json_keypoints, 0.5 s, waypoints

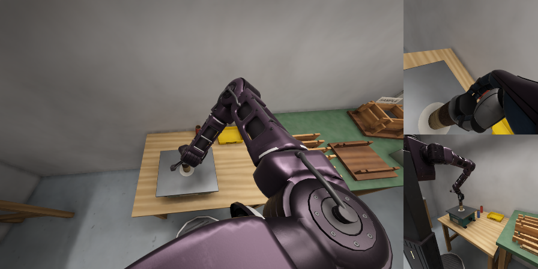R 441 -85 308, 0 0 -100, 100 -2 0, 35, tips 13 15 105, 18 64 106, 3 62 106, -10 56 102, -23 58 92. Base. Head -25 53. Camera 118 -33 932, 54 -25 -80, -42 -91 0
{"arm": {"points": [441.0, -85.7, 427.7, 413.1, -84.7, 307.8, 468.4, -85.7, 307.7], "thumb": [12.9, 15.1, 104.5], "index": [17.5, 63.7, 105.9], "middle": [3.2, 62.3, 105.6], "ring": [-10.4, 56.1, 102.3], "little": [-23.1, 57.8, 92.2]}, "base": [0.0, 0.0, 0.000], "head": [-0.434, 0.929]}

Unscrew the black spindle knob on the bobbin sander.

{"arm": {"points": [441.4, -85.4, 427.5, 406.3, -76.4, 307.5, 476.8, -93.4, 307.5], "thumb": [12.7, 6.8, 104.7], "index": [17.7, 71.1, 106.0], "middle": [3.0, 70.7, 105.7], "ring": [-10.4, 70.2, 102.4], "little": [-23.1, 73.5, 91.7]}, "base": [0.0, 0.1, 0.000]}
